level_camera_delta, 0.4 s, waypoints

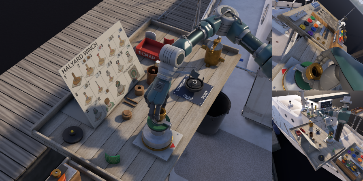R 97 918 797, 1 100 -1, -52 0 -85, 40, tips 16 17 125, 24 72 126, 6 71 125, -10 43 56, -22 42 51. Base. Camera 1094, 1 71 71, 100 -1 0

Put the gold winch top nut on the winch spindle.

R500512500500500500485t502521496i499488498m500490497r500500500l501500500 B500500500
